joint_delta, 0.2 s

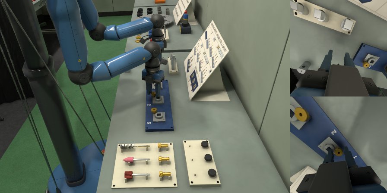R joints -13 -7 107 0 -99 147, 383 -146 51, 0 0 -100, -72 70 0, 36. L joints -15 10 93 0 -104 7, 485 107 89, 0 0 -100, -13 -99 0, 40. Torso joints 809. Base. Camera 131 -1085 707, 18 80 -57, 97 -25 -5

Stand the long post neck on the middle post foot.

R502500507500494498500 L500507496500497497500
